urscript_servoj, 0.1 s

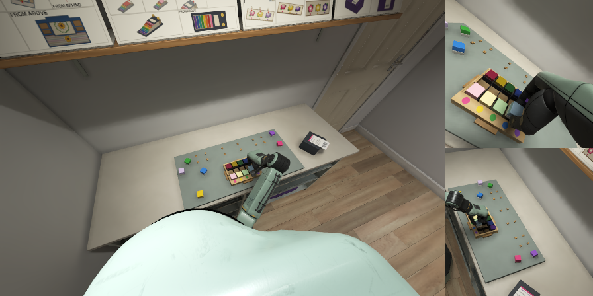R joints 63 11 109 30 -95 -46, 399 -383 85, 0 -1 -100, 99 -15 0, 15, tips 19 31 148, 21 77 149, 8 54 76, -13 52 67. Torso joints 654. Base. Camera 96 -35 826, 54 -28 -79, -46 -89 0
servoj([1.1009, 0.1900, 1.9055, 0.5153, -1.6621, -0.7947])
rq_move(221)
set_thumb([0.019, 0.031, 0.148])
set_index([0.021, 0.077, 0.149])
set_middle([0.008, 0.054, 0.076])
set_ring([-0.013, 0.052, 0.067])
set_torso([0.654])
set_base([0.000, 0.000, 0.0000])

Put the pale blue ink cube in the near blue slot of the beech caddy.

servoj([1.0962, 0.1924, 1.8985, 0.5051, -1.6600, -0.7853])
rq_move(255)
set_thumb([0.020, 0.043, 0.145])
set_index([0.022, 0.066, 0.147])
set_base([0.000, 0.000, -0.0001])
